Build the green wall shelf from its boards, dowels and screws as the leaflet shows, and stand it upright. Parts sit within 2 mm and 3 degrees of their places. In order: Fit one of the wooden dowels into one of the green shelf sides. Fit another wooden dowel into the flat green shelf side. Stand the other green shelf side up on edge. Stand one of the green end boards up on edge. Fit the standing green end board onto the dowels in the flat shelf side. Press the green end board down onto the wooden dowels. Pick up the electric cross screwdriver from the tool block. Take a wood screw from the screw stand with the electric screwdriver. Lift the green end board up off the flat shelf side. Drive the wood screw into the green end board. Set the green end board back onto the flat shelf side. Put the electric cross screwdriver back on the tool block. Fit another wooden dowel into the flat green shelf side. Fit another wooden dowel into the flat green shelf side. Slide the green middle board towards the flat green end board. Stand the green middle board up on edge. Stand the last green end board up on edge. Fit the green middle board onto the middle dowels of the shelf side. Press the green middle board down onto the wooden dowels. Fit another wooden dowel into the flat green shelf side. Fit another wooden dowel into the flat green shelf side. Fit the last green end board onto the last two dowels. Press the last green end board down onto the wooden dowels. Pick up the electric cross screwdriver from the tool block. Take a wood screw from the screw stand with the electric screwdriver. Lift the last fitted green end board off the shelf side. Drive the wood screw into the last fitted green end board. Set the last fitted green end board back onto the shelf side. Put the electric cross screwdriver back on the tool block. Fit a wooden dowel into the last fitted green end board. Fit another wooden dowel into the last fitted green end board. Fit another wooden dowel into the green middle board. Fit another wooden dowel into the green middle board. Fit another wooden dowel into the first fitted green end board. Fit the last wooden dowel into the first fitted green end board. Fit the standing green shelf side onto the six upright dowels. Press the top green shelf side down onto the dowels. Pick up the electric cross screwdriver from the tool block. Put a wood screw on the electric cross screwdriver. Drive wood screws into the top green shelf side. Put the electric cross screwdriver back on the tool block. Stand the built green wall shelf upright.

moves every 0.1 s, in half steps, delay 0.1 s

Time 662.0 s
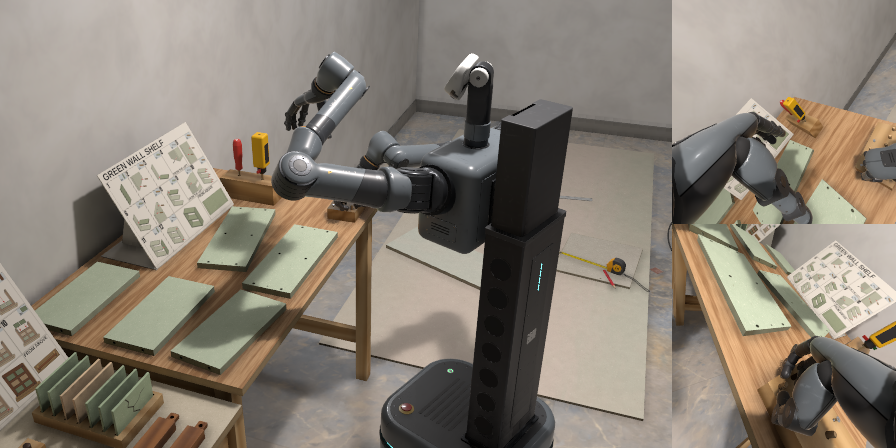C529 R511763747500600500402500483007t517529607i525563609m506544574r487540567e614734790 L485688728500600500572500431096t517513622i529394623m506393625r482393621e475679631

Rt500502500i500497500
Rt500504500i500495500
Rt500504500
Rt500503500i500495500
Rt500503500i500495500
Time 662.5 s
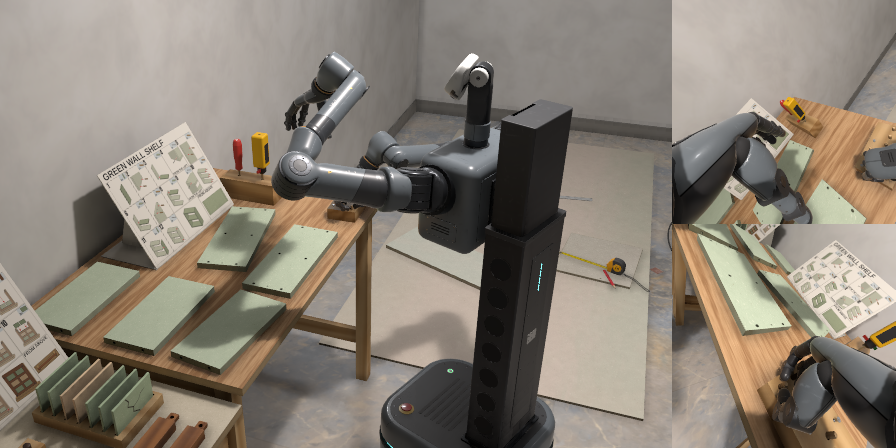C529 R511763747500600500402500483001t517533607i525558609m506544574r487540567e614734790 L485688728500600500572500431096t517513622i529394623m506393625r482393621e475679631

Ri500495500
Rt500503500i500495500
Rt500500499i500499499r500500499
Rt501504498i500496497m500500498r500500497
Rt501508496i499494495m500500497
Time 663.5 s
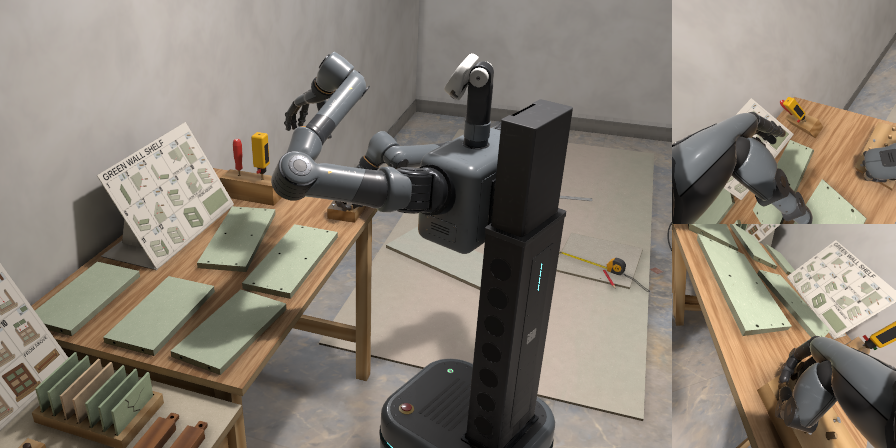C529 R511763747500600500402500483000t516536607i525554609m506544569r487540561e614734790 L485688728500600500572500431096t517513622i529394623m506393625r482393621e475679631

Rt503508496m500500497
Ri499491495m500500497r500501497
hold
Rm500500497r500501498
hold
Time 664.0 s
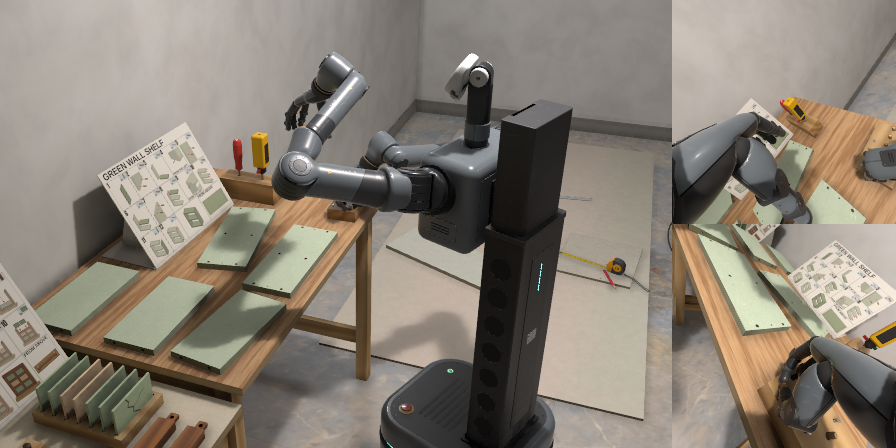C529 R511763747500600500402500483000t516536607i525553609m506544565r487541558e614734790 L485688728500600500572500431096t517513622i529394623m506393625r482393621e475679631

hold
Rm500501499r500501499
hold
hold
hold
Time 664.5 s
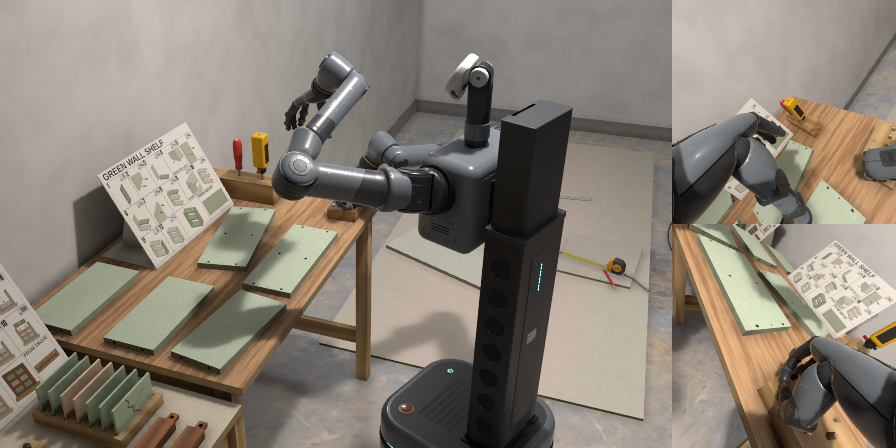C529 R511763747500600500402500483000t516536607i525553609m506545563r486542556e614734790 L485688728500600500572500431096t517513622i529394623m506393625r482393621e475679631

hold
hold
hold
hold
R502492499t503511494i499488492
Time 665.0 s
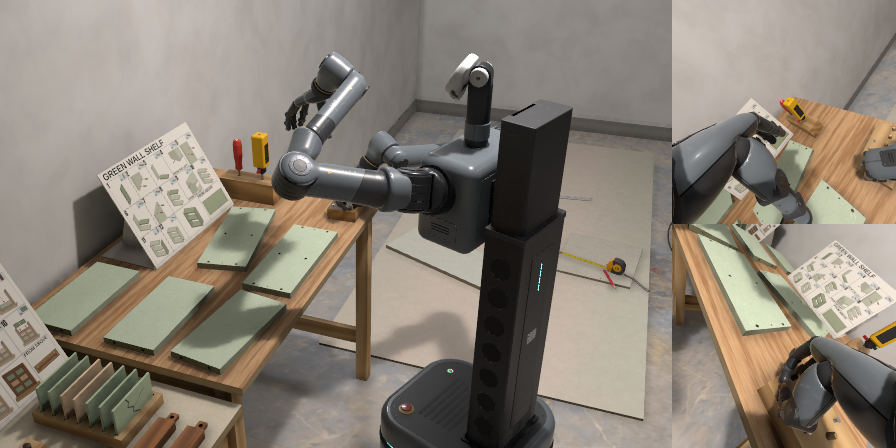C529 R511763747500600500402500483000t516536607i525553609m506545563r486542556e614734790 L485688728500600500572500431096t517513622i529394623m506393625r482393621e475679631

R502482499t503512494
R500478500t504514493i499486491
R500476500
R500468500
R495462498
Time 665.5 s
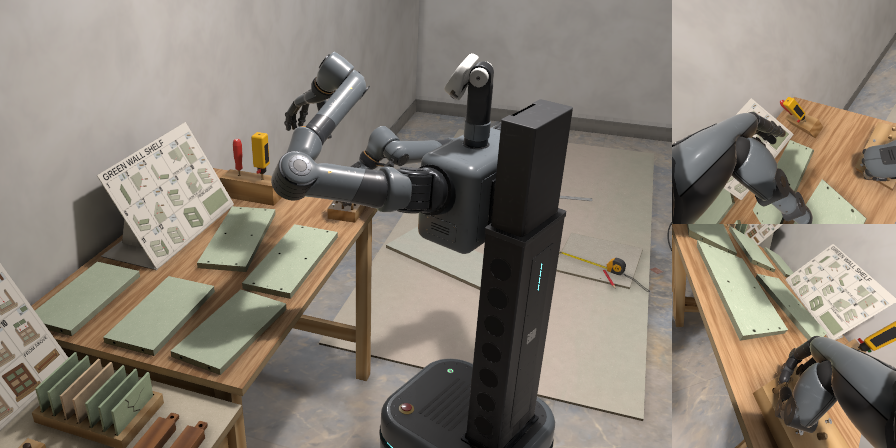C529 R511757747500600500402500483000t516536607i524553609m506545563r486542556e613732791 L485688728500600500572500431096t517513622i529394623m506393625r482393621e475679631

R476470488
R454484477500502500500
R428498466500504500500
R410504459500504500500
R401506452500504500500
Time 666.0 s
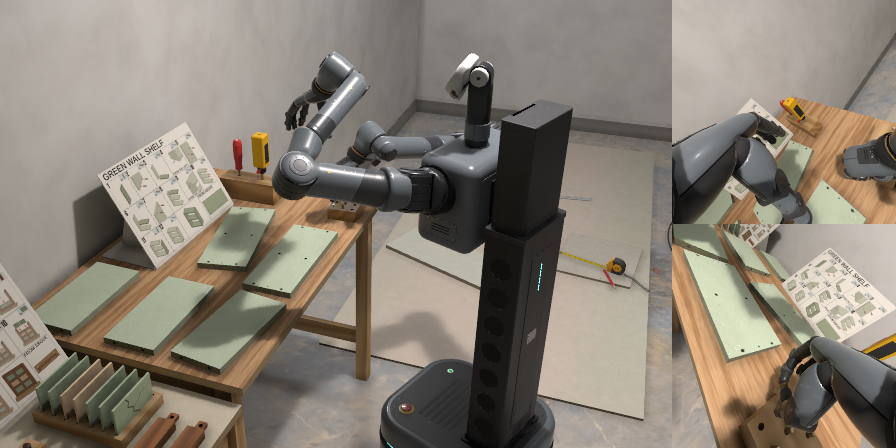C529 R496753740501600500401501485000t516536608i524553609m506545563r486542556e596730787 L485688728500600500572500431096t517513622i529394623m506393625r482393621e475679632

R401504452501506502500
R411504456
R425506463499504503500
R452516476
R477526490
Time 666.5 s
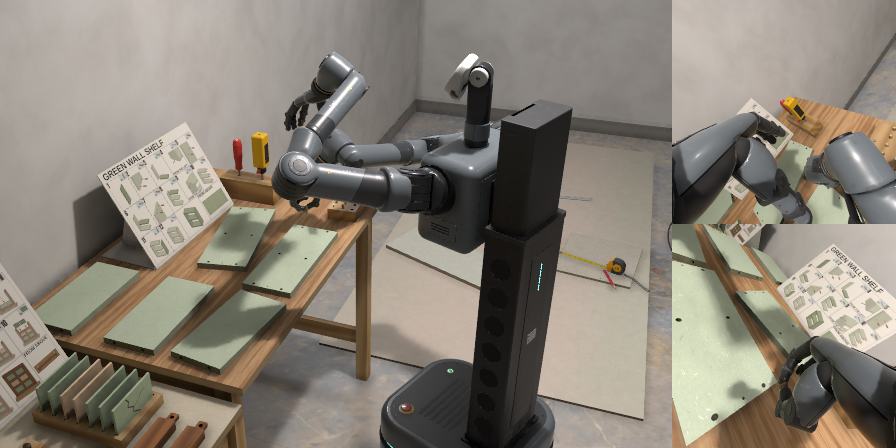C529 R475756730501600500401501488000t516536608i524553609m506545563r486542556e576728776 L485688728500600500572500431096t517513622i529394623m506393625r482393621e475679632

R493520499
R500506500501500502500
hold
hold
R499508498t505515492i499486490
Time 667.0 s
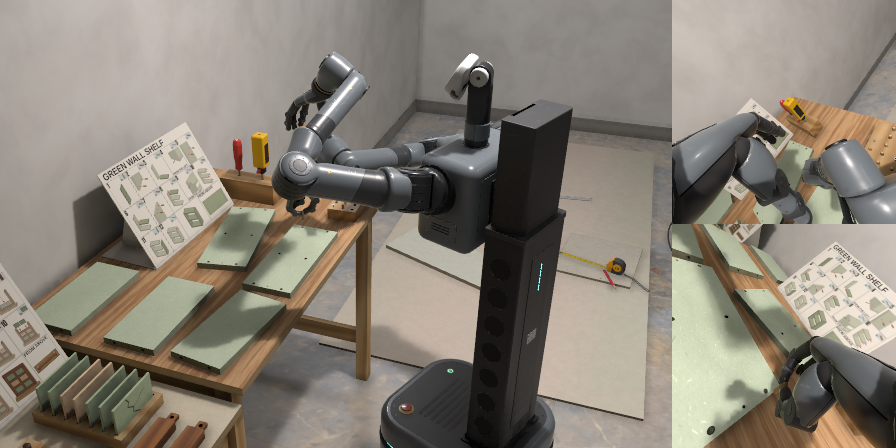C529 R474758730500600500401500488000t516536608i524553609m506545563r486542556e576729776 L485688728500600500572500431096t517513622i529394623m506393625r482393621e475679631

R498516494i499485490
R497520493
R497520493
R500516494
R501512497
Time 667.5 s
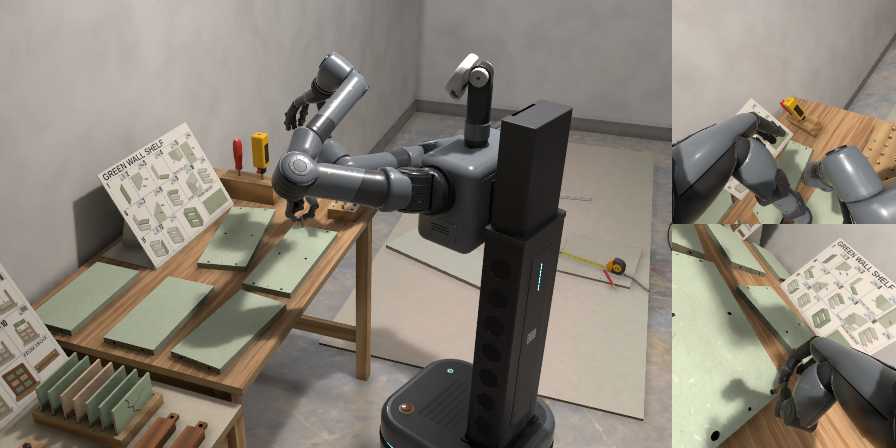C529 R473763728500600500401500488000t517536608i524553609m506545563r486542556e576731774 L485688728500600500572500431096t517513622i529394623m506393625r482393621e475679631

R500510500
R500510500e501498502
R500510500
R500512500
hold
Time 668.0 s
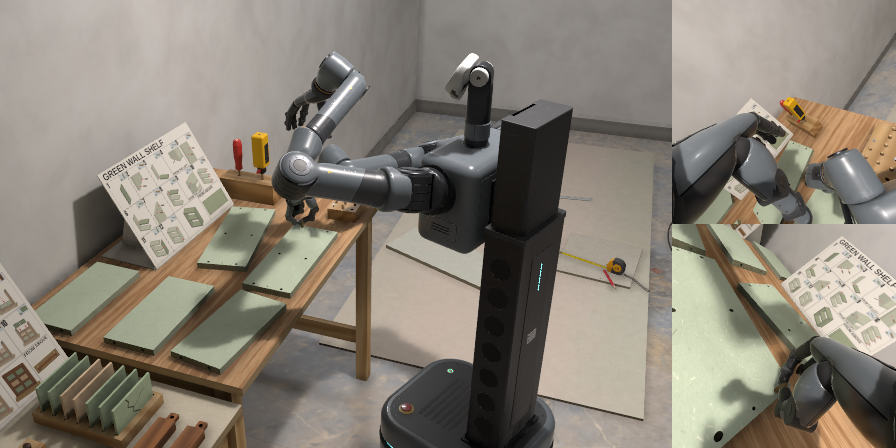C529 R473765728499600500401499488000t516535608i524553609m506545563r486542556e576732775 L485688728500600500572500431096t517513622i529394623m506393625r482393621e475679631

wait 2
R500504500t502508496i499492495
R500502500t500501500i500499500
R500500500t500499500i500501500
R500496500t500498500i500502500
R498482501t500498500i500503500
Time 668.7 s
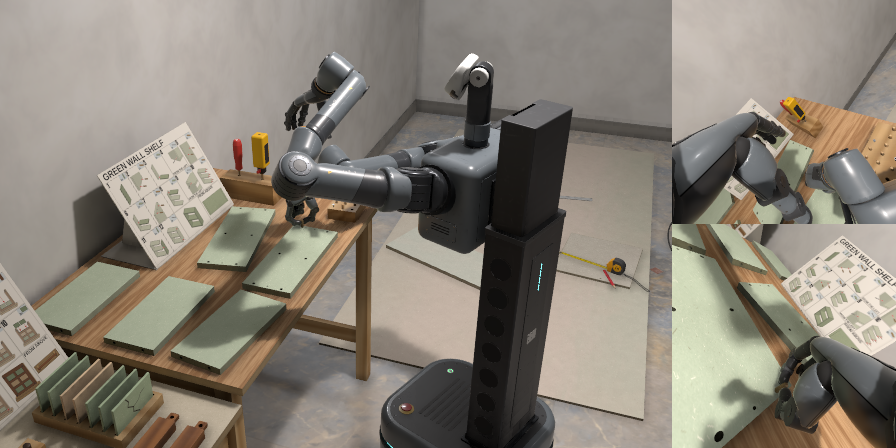C529 R473765728500600500401500488000t516533608i525554609m506545563r486542556e576731775 L485688728500600500572500431096t517513622i529394623m506393625r482393621e475679631

R496470500t500497500i500503500
R487478494t501494500i501509500m500499504r500499504
R481496490t501496500m500498507r500498506
R484508493t501499500m500499509r500498507
R494516496i500502500r500499506
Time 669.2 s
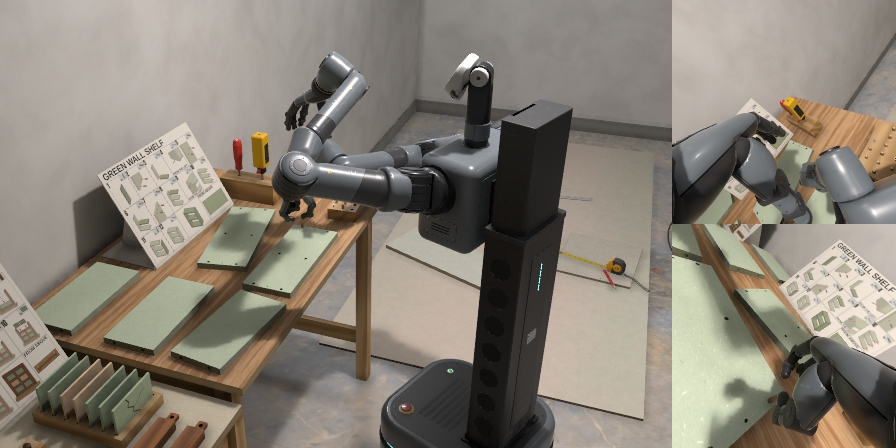C529 R470762727500600500401500488008t517529608i525563609m506543569r487540562e573729773 L485688728500600500572500431096t517513622i529394623m506393625r482393621e475679631

R500522500m500501505r500500504
R503532501r500500503
R500536500
R498538501m500500501
Rt501499503
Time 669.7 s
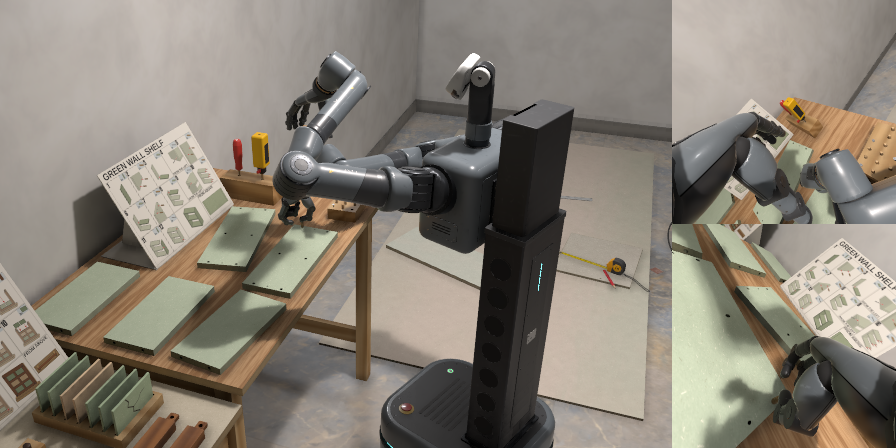C529 R470764727499600500401499488007t517530605i525564609m506544574r487540567e573731772 L486688728500600500572500431096t517513622i529394623m506393625r482393621e475679631

Rt501499505
R498530501t501498505
Rt501498506
R498528501t502498506
R497510499t502497507 L494502500
R499490503
R514474518
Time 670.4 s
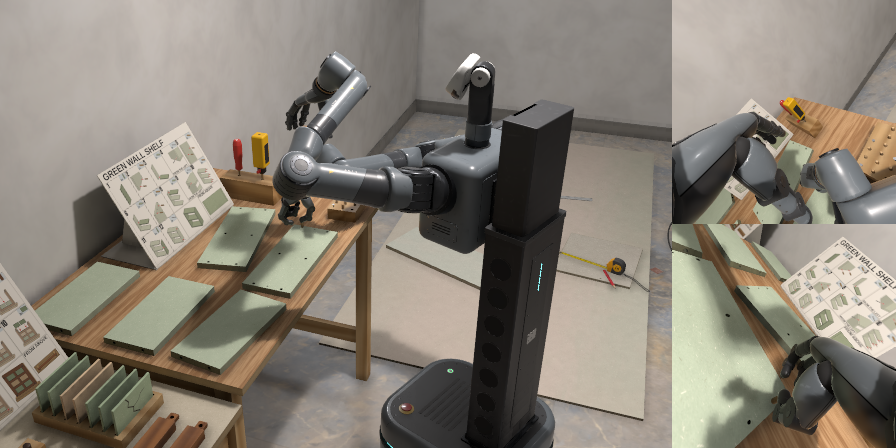C529 R470763727501600500401501488007t518530609i525564609m506544575r487540567e573730772 L485688728500600500572500431096t517513622i529394623m506393625r482393621e475679631

R531460539
R548456560499498503500t499501498e546484550
R557462572500496500500t499502497e561486555
R560470579
R560474579499496498500t499501498
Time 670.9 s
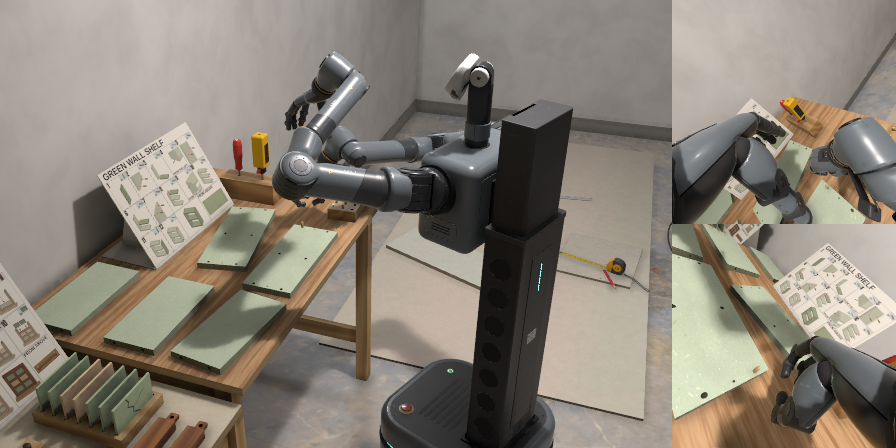C529 R482753743499600500401500487007t518530609i525564609m506544575r487540567e586728784 L485688728501600500572500431096t517513622i529394623m506393625r482393621e475679631

R562480579
R564488580500496500500
R563500580
R561510581499498498500
R560518579499496498500
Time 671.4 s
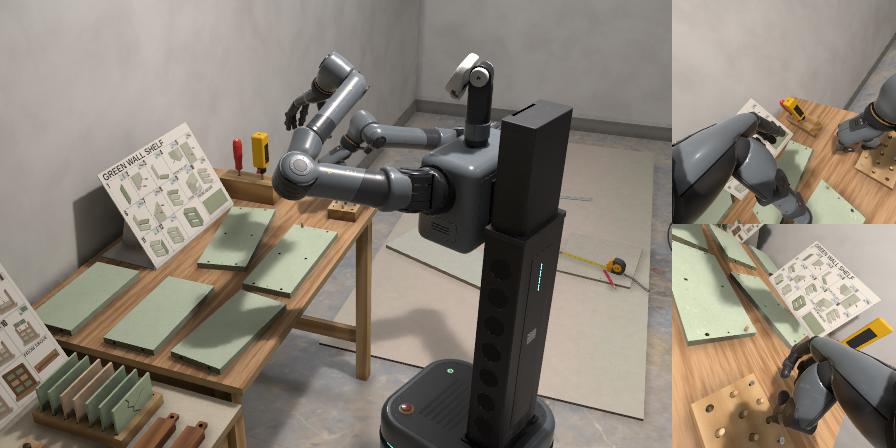C529 R500752764499600500401499484007t517530608i525564609m506544575r487540567e608727792 L485688728501600500572500431096t517513622i529394623m506393625r482393621e475679631

R561524577
R558526574501498497500
R553524567501498497500
R541518553499498498500
R528514536
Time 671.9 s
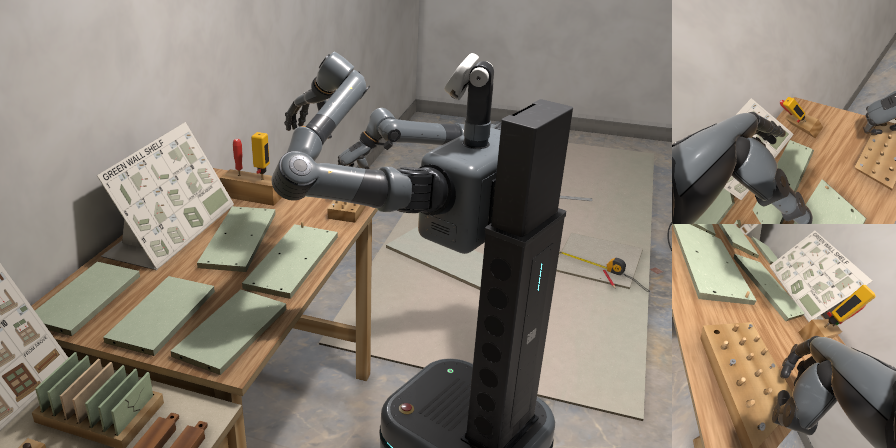C529 R514758782500600500402500481007t517530608i525564609m506544575r487540567e626725794 L485688728501600500572500431096t517513622i529394623m506393625r482393621e475679631

R515508520 L500500500
hold
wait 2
L500500500
hold
R500508500500498500500
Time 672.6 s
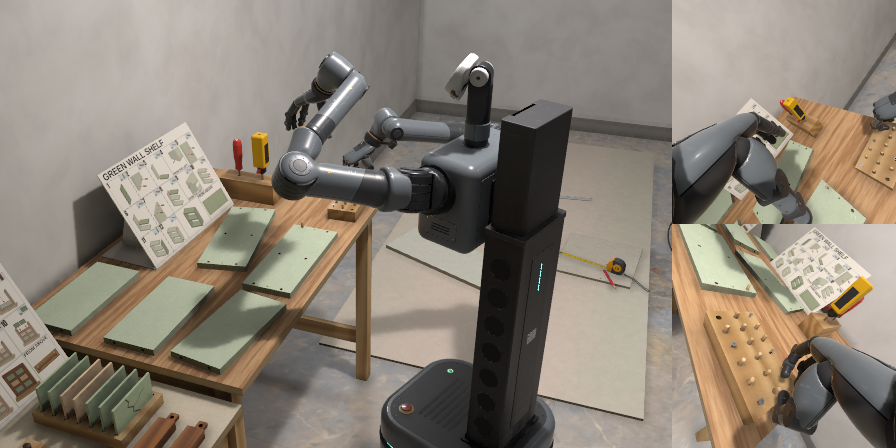C529 R516759784500600500402500481007t517530608i525564609m506544575r487540567e628725794 L485688728500600500572500431096t517513622i529394623m506393625r482393621e475679631

R498518501
R500524500
R500522500
R500512500
R500504500
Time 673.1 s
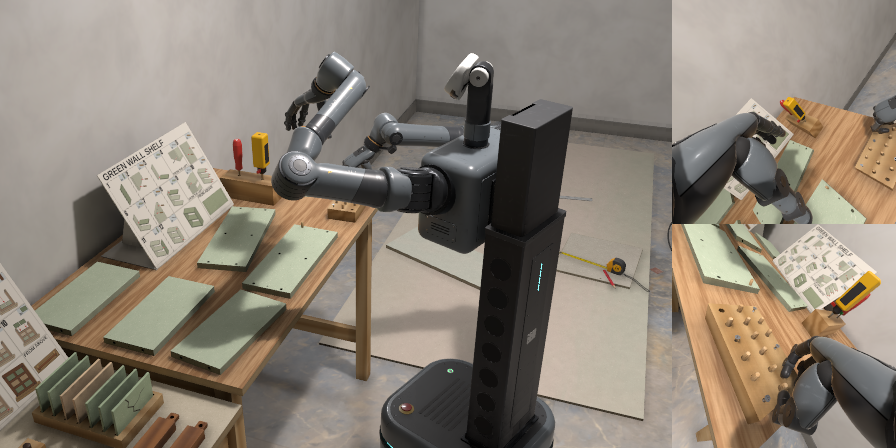C529 R516763784500600500402500480007t517530608i525564609m506544575r487540567e628727793 L485688728500600500572500431096t517513622i529394623m506393625r482393621e475679631

hold
Rt501501500i500497500
Rt500503500i499495500
Rt500504500
Ri500495500
Rt500503500i499495500
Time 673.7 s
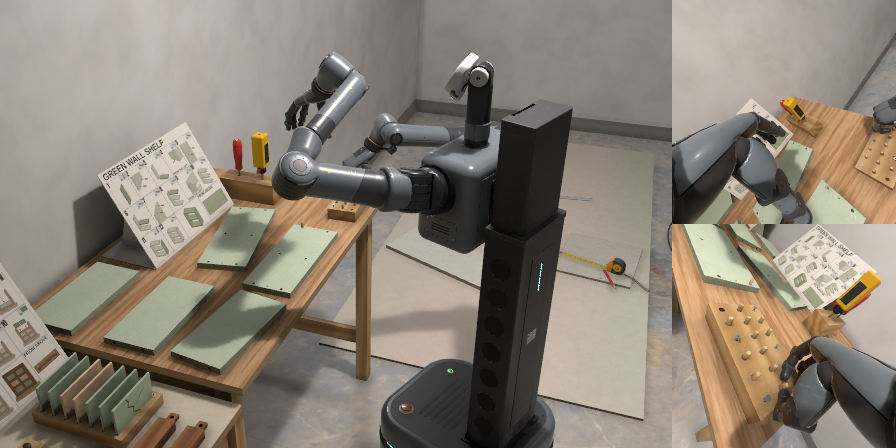C529 R516763784500600500402500480001t517533608i525558609m506544575r487540567e628727793 L485688728500600500572500431096t517513622i529394623m506393625r482393621e475679631

Ri499495500
Rt500503500i499495500
Rt500500499i500499499
Rt501504498i500496497m500500498r500500498
Rt502507496i500494495m500500497r500500497
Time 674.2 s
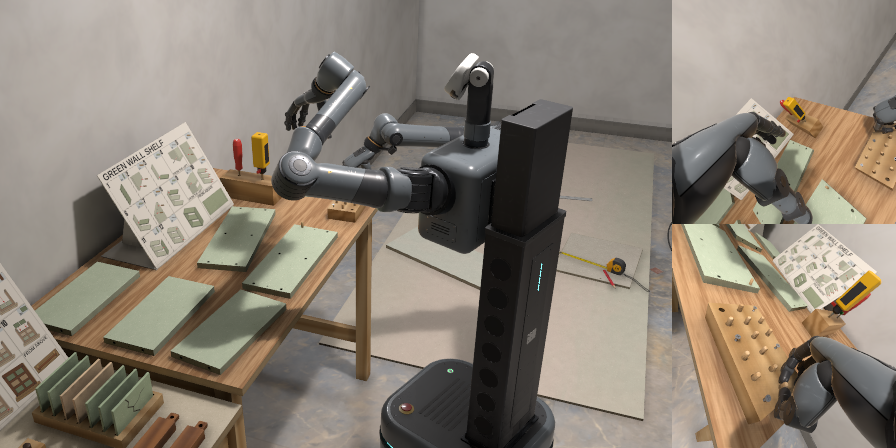C529 R516763784500600500402500480000t517534607i525554609m506544574r487540566e628727793 L485688728500600500572500431096t517513622i529394623m506393625r482393621e475679631

Rt502508496i500493495
Rt501509496i499492496m500500497r500500497
Rm500500497r500500497
Rm500500497
Rm500500497r500500497
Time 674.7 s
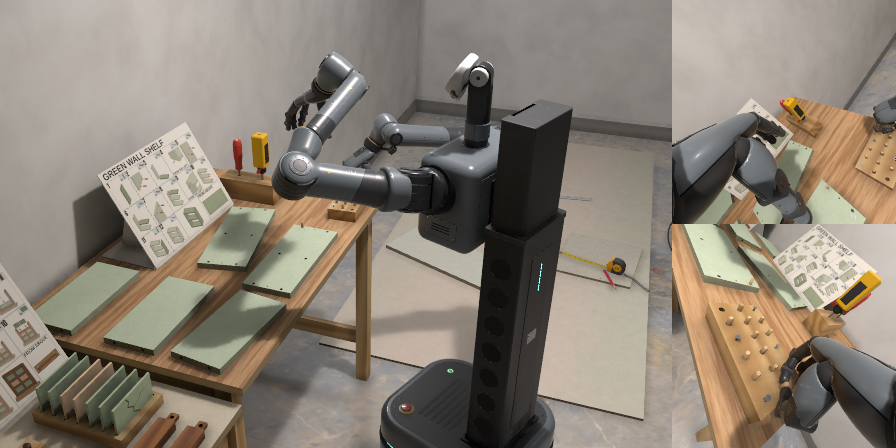C529 R516763784500600500402500480000t516536607i525554609m506544569r487540562e628727793 L485688728500600500572500431096t517513622i529394623m506393625r482393621e475679631

hold
Rt503508496m500500497r500500497
hold
Rm500500497r500501498
hold
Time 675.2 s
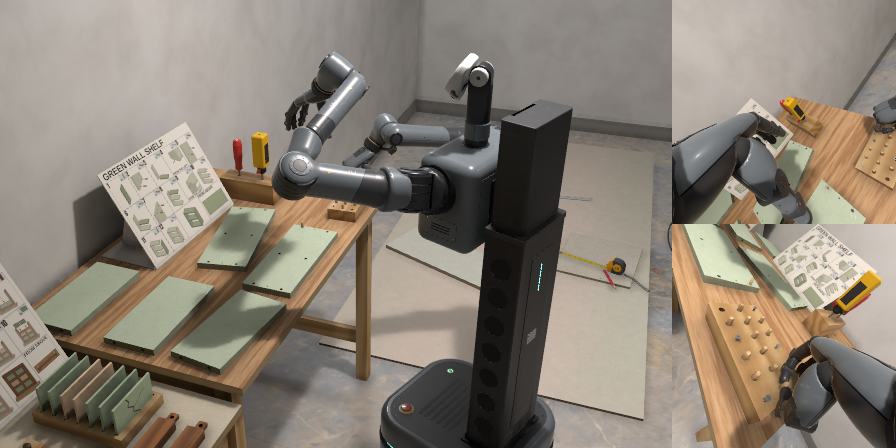C529 R516763784500600500402500480000t516535607i525553609m506544566r487540558e628727793 L485688728500600500572500431096t517513622i529394623m506393625r482393621e475679631

hold
Rm500501499r500501499
hold
hold
hold
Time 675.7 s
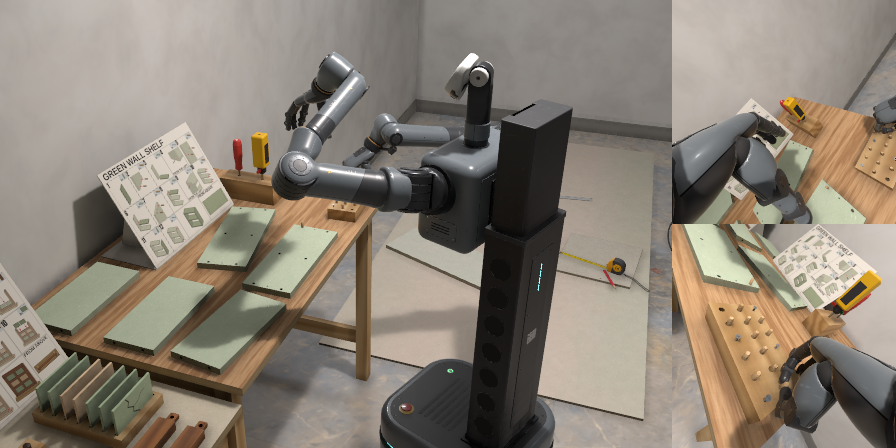C529 R516763784500600500402500480000t516535607i525553609m506545564r487542557e628727793 L485688728500600500572500431096t517513622i529394623m506393625r482393621e475679631

hold
hold
R500492500
R500482500t503512495i499489493r500501500
R500478500t503513494i499488492
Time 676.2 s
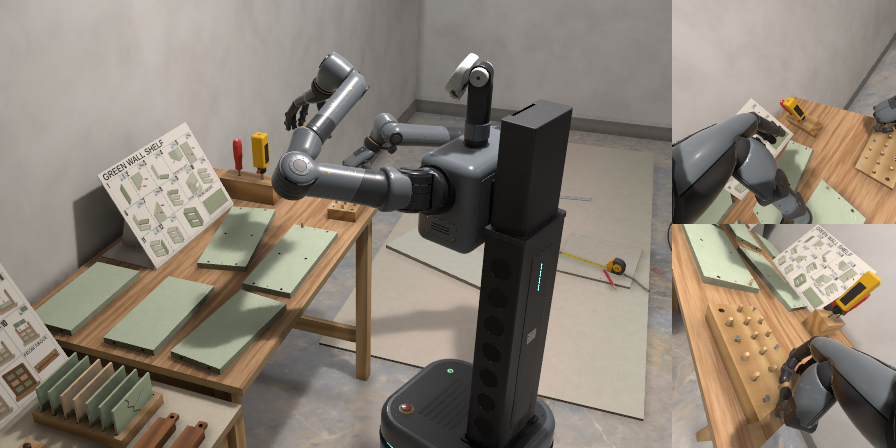C529 R516762784500600500402500480000t516536607i525553609m506545564r487542557e628726793 L485688728500600500572500431096t517513622i529394623m506393625r482393621e475679631

R500478500t503514494i499487492
R500472500
R500464496e497480508
R495464483
R488470466
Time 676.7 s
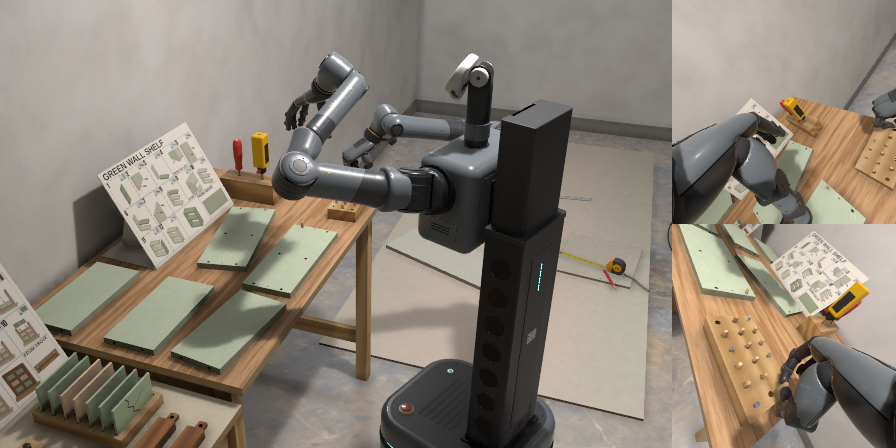C529 R516754783500600500402500480000t516536608i524553609m506545564r486543557e627722795 L485688728500600500572500431096t517513622i529394623m506393625r482393621e475679632

R478474440500502500500
R471476417500504500500
R467478408500504500500
R465478402
R464486400501504502500
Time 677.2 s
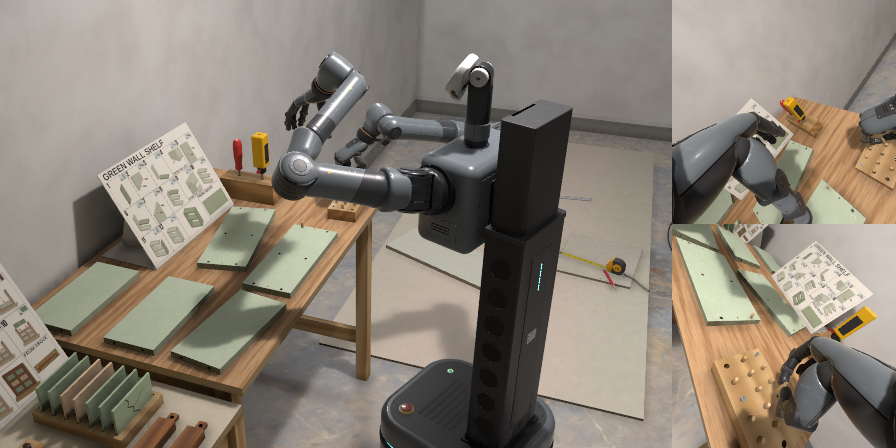C529 R508747762500600500402500483000t516536608i525553609m506545564r486543557e613724794 L485688728500600500572500431096t517513622i529394623m506393625r482393621e475679632

R464498400
R465514402500504500500
R466526404500504500500
R466534406
R469536407499502503500
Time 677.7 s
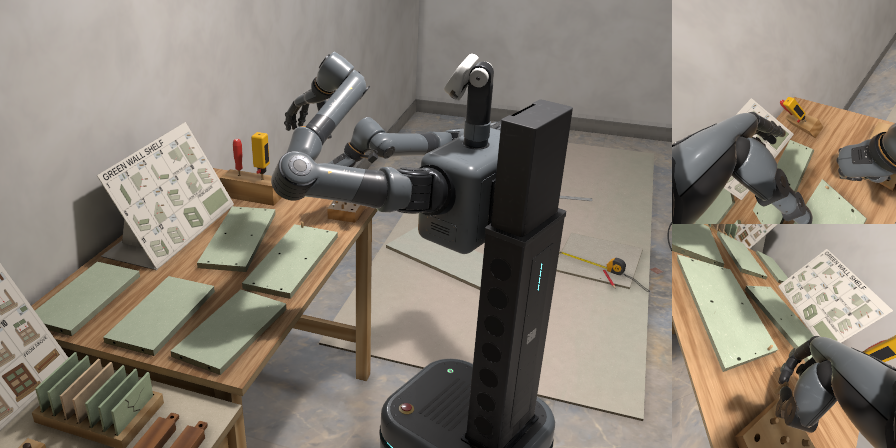C529 R497751736500600500401500486000t516536608i524553609m506545564r486543557e594729787 L485688728500600500572500431096t517513622i529394623m506393625r482393621e475679632

R473534416499504503500t505513493i499487491
R477530432500504500500
R485532458
R493532483
R500520496
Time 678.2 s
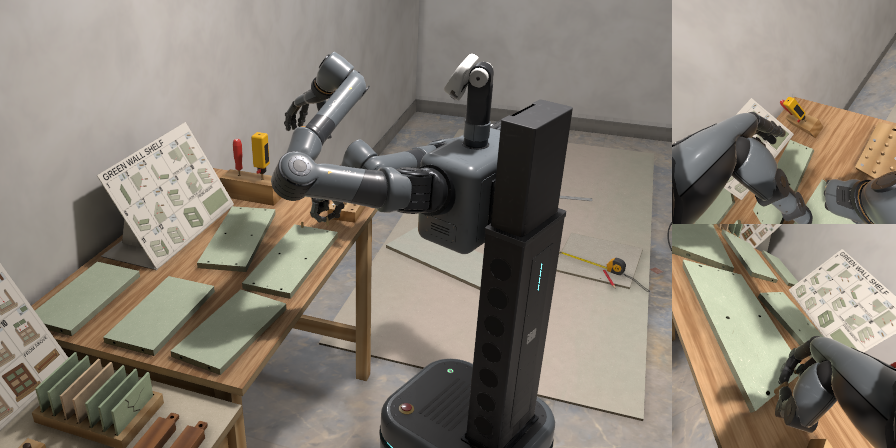C529 R492760721501600500401501488000t516536608i525553609m506545564r486543557e585734780 L485688728500600500572500431096t517513622i529394623m506393625r482393621e475679632

hold
R500500500
hold
R500502500t505514492i499486490
R500508500t505515492
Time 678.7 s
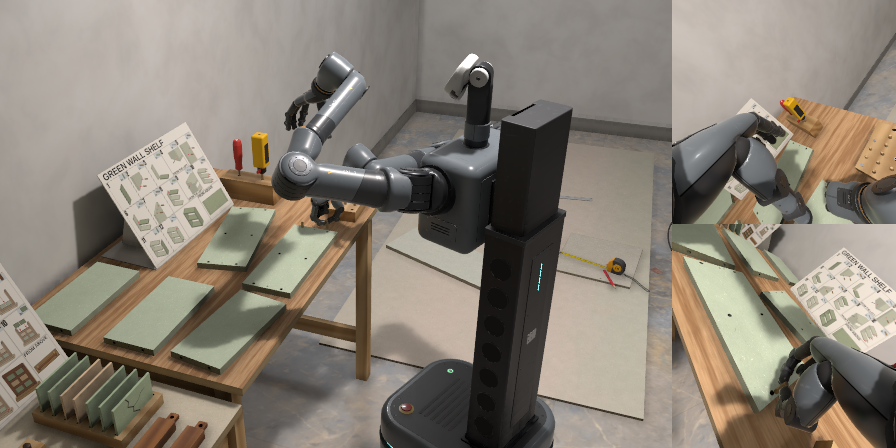C529 R492761721500600500401500488000t516536608i525553609m506545564r486543557e585734780 L485688728500600500572500431096t517513622i529394623m506393625r482393621e475679632

R497514499i499485490
R497514499
R499510498
R500508500
R500508500
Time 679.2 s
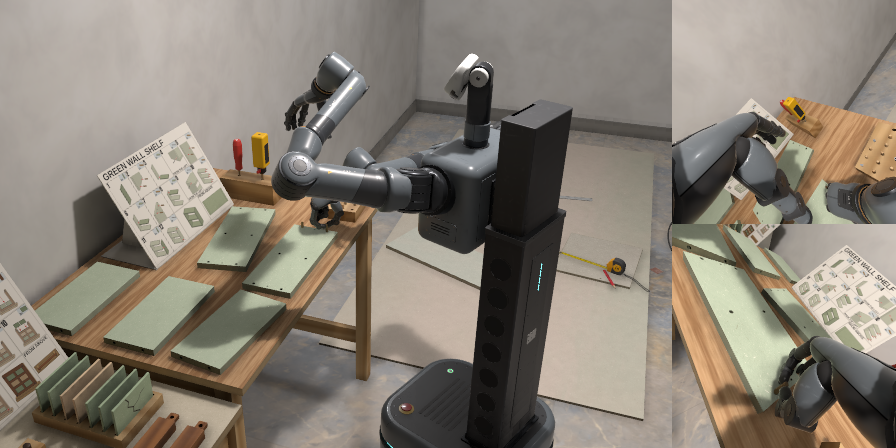C529 R492764720500600500401500488000t516536608i524553609m506545564r486543557e585735779 L485688728500600500572500431096t517513622i529394623m506393625r482393621e475679632

R500510500
R500514500
hold
hold
hold
R500504500t502508496i499493495
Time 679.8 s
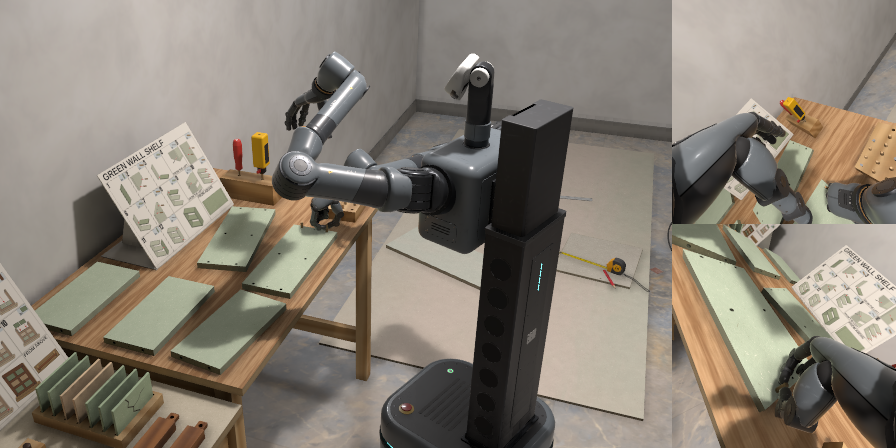C529 R491765720499600500401499488000t516535608i524553609m506545564r486543557e586736779 L485688728500600500572500431096t517513622i529394623m506393625r482393621e475679632

R500500500t500500501i500499500
Rt500499500i500501500
R499496498t500498500i500502500
R497482499t500498499i500503500e493486505
R495470498t500497500i500503500
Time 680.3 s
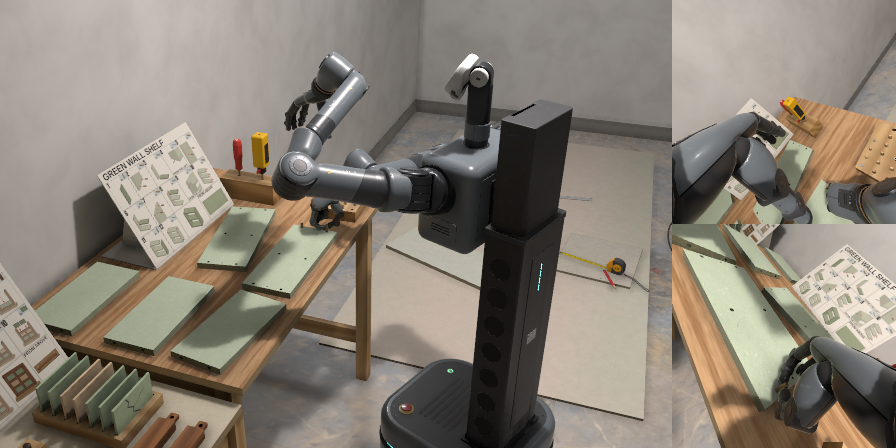C529 R491764720500600500401500488000t516533608i525554609m506545564r486543557e585735779 L485688728500600500572500431096t517513622i529394623m506393625r482393621e475679631

R487478494t501493500i501508500m500499504r500499504
R480496493t502496500m500499507r500499505
R485508495t501499500m500498508r500499505
R495516498m500500506r500499505
R500522500t500501500m500500504r500499505
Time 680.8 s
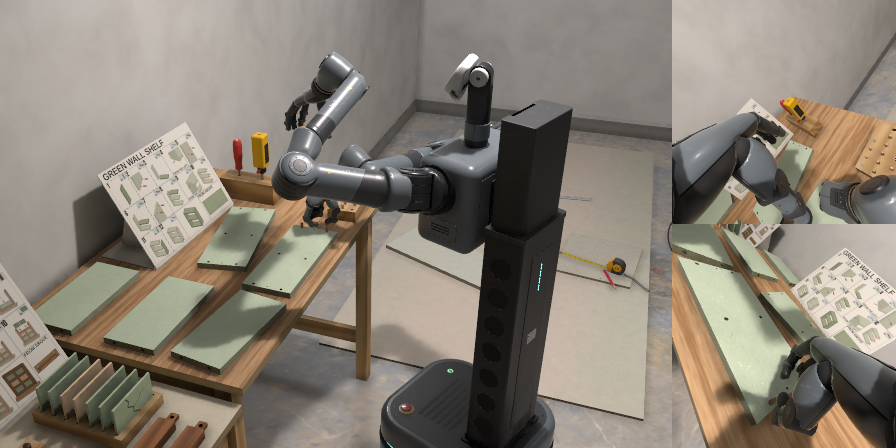C529 R488762719500600500401500488007t517529607i525563609m506543571r487542562e582733778 L485688728500600500572500431096t517513622i529394623m506393625r482393621e475679631

R500532500m500501503r500499504
R500538500500500500500
R498538501
R498534501t501500503
R496532501
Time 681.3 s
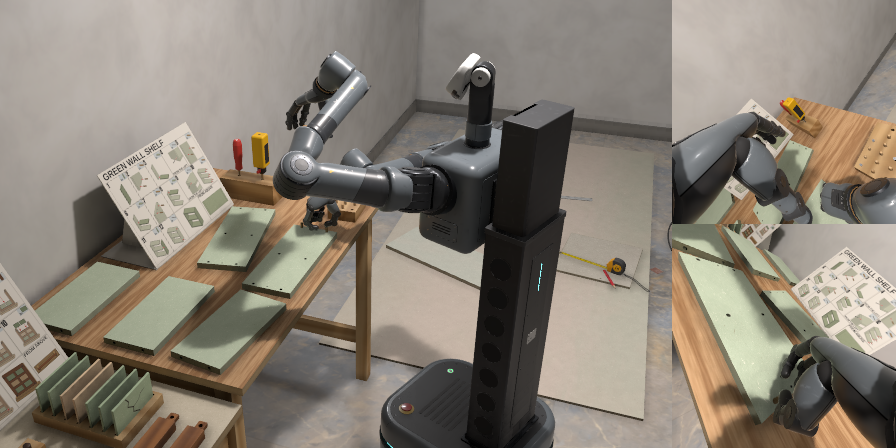C529 R488764719499600500401499488006t517531604i525563609m506544575r487540566e583735778 L486688728500600500572500431096t517513622i529394623m506393625r482393621e475679632

Rt501499505
Rt502498506
R496528501
R496514501
R497498499t502497507
R497484499t501497507
R500474500t501497505
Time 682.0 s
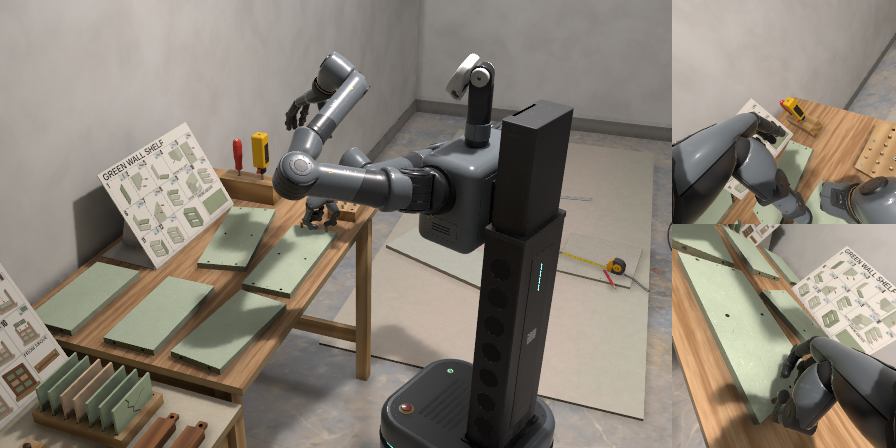C529 R488763719500600500401500488007t518529609i525563609m506544575r487540566e582734778 L485688728500600500572500431096t517513622i529394623m506393625r482393621e475679631

R503478501t500499501
Rt499502497
Rt499502496
hold
R500500500 L500500500
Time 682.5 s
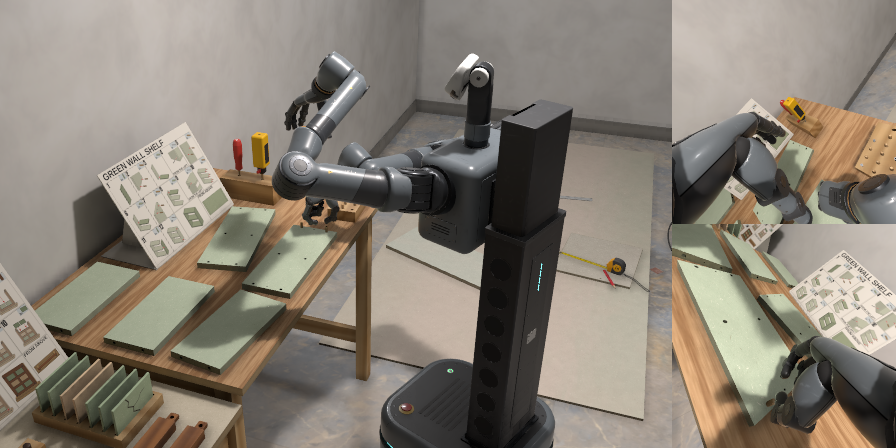C529 R488760719500600500401500488007t518529609i525563609m506544575r487540566e581733778 L485688728500600500572500431096t517513622i529394623m506393625r482393621e475679631

R502492499t500500499e499488503 L500492500e500492500
R502478499e499474503 L500478500e500478500
R500464500e498462501 L502464499e500466500
R500452500e497458499 L502454499e499458503
R500446500e497454499 L502448499e500454504
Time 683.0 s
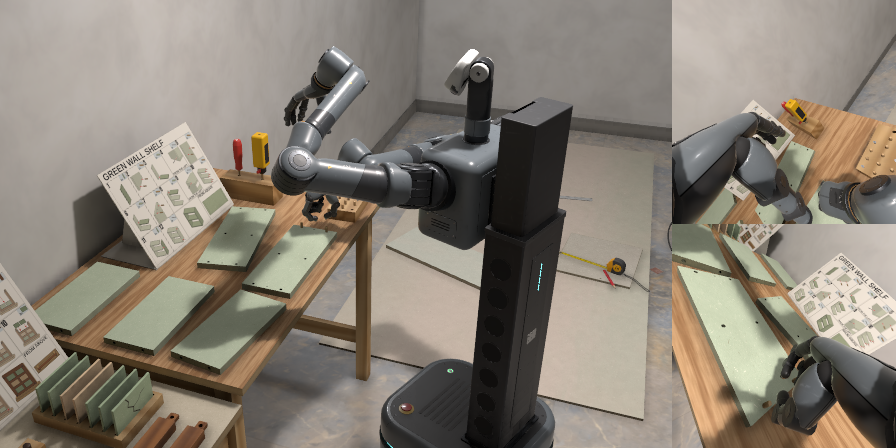C529 R488754719500600500401500488007t518529608i525563609m506544575r487540566e581726779 L485682728501600500572500431096t517513622i529394623m506393625r482393621e475673632

R500450500e498454501 L500450500e501454502
R500460500e500458500 L500460500e500458500
R500462500e500460500 L500460500e500460500
R500462500e500460500 L500460500e500460500
R500460500e500460500 L500460500e500460500
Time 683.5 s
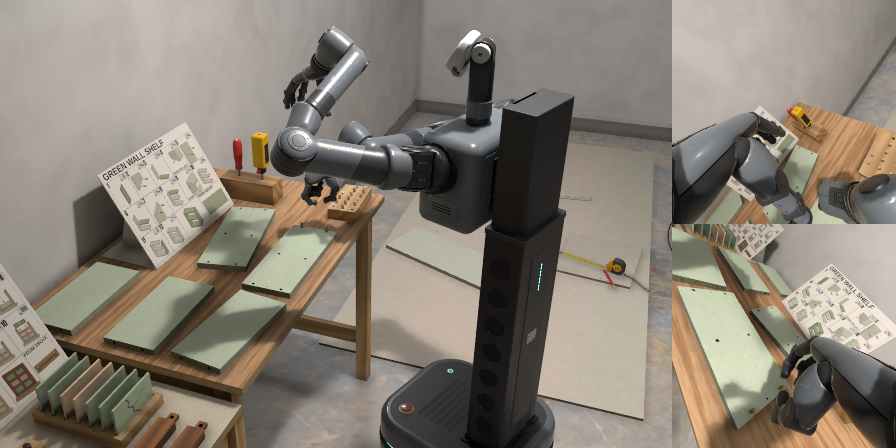C529 R488741719500600500401500488007t518529608i525563609m506544575r487540566e581714779 L485670728500600500572500431096t517513622i529394623m506393625r482393621e475661632

R502460499e500460500 L501460502e500460500
R502462499e500462500 L501462502e500460500
R500464500e500462500 L500464500e499462498
R500472500e502464499 L500470500e500464496
R500486500e504478499 L500484500e500476496
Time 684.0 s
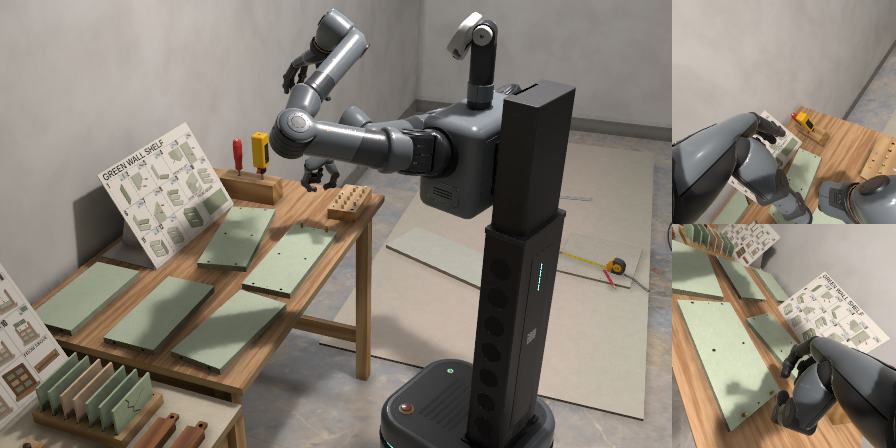C529 R488731719500600500401500488007t518529608i525563609m506544575r487540566e581703779 L485660728500600500572500431096t517513622i529394623m506393625r482393621e475650632

hold
hold
L500500500
R500496500
hold
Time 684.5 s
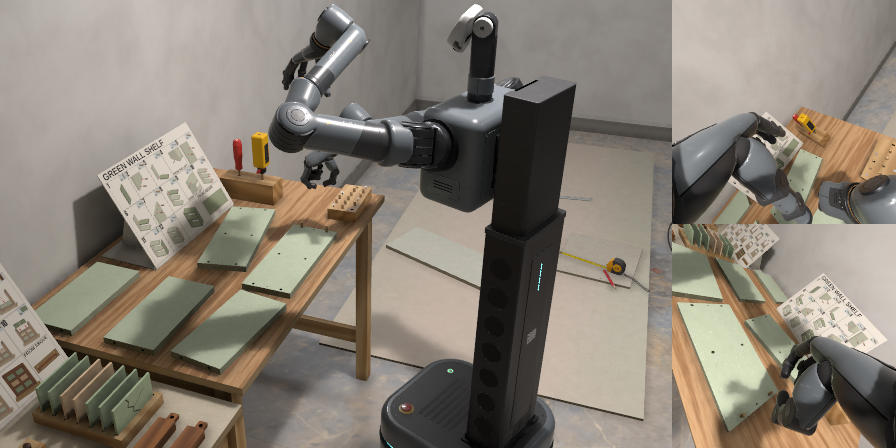C529 R488730719500600500401500488007t518529608i525563609m506544575r487540566e581703778 L485659728501600500572500431096t517513622i529394623m506393625r482393621e475649632

B495500506
B484500518
L503498497 B471499537
R505496491 L508494488 B458497558
B448496572
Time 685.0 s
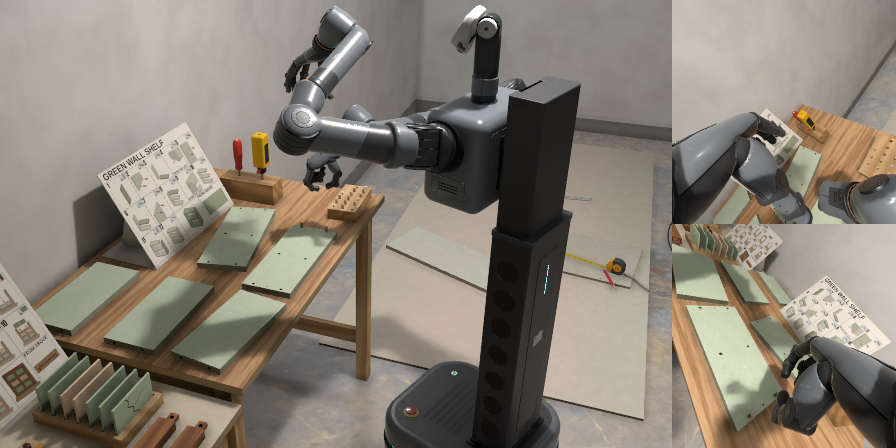C529 R492730709500600499401500484007t518529608i525563609m506544575r487540566e582703769 L488659718501600499575499434096t517513622i529394623m506393625r482393621e487649615

R505496488 L504496486 B441495577
B438494579
B438494577
B443494569
B451495558
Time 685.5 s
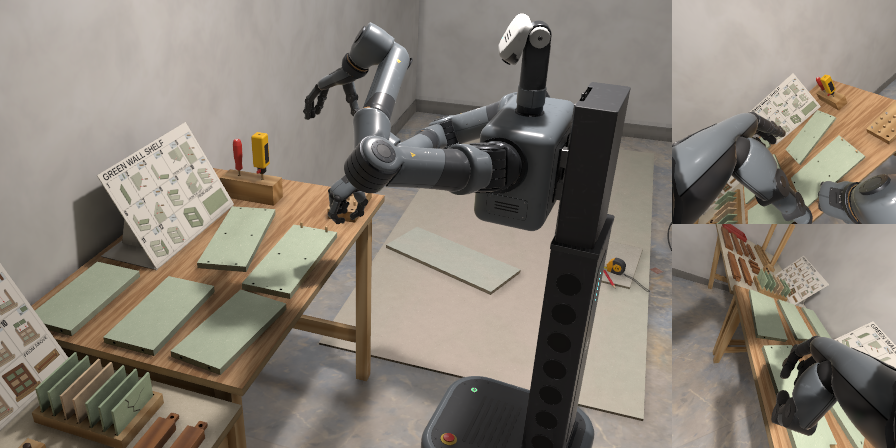C529 R512730659500600500409500458007t518529608i525563609m506544575r487540566e582703742 L506659666500600500590500456096t517513622i529394623m506393625r482393621e531649568

B461496544
L494502506 B474497526
R494502508 L494502510 B488497510
L491504512 B497497505
B501497512
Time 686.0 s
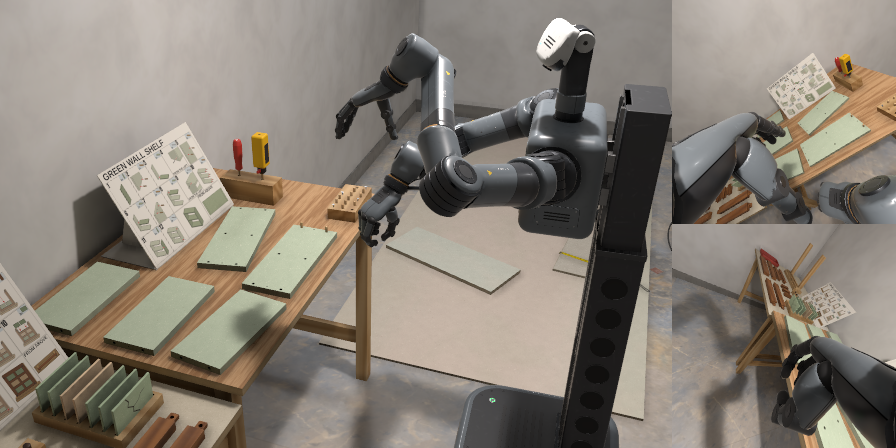C529 R525729639499600500415500447007t518529608i525563609m506544575r487540566e584702733 L519658646500600501595500468096t517513622i529394623m506393625r482393621e550649555

R498502502 B501497528
L504496492 B500497543
R505498492 B500497555
R503498494 B500497561
L498502500 B500497567
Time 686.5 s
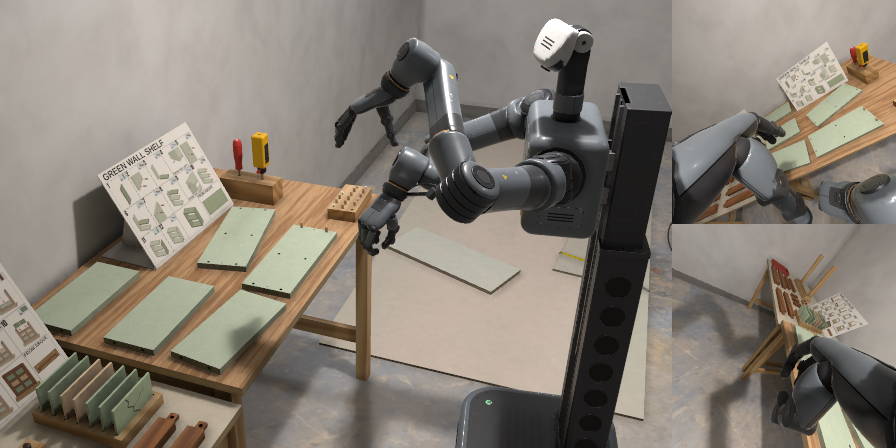C529 R526730623500600500423500436007t518529608i525563609m506544575r487540566e571703722 L519658629500600500598500481096t517513622i529394623m506393625r482393621e565649541

B500497572
B501497576
R503498497 B501497578
B500497578
B500497576
